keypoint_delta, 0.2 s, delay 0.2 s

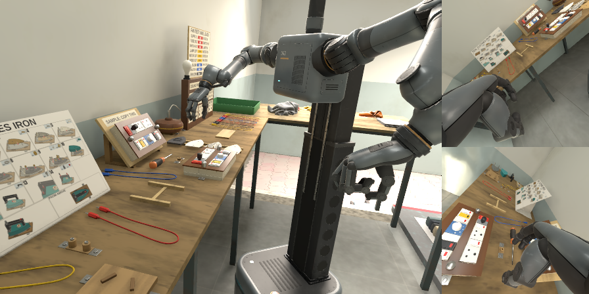R -90 272 1316, 0 100 -2, -62 -1 -79, 60, tips 16 8 123, 27 85 125, 6 85 125, -13 40 67. L 295 261 535, 0 100 1, 95 1 -32, 11, tips 17 -27 108, 26 -66 109, 6 -44 75, -13 -40 67. Base. Camera 463, 2 30 95, 100 -6 0

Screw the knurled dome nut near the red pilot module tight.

R501498508497500500501501508t500501500i500500500m500500500r500500500 L499500500501501499501501499t500500500i500500500m500500500r500500500 B500500500
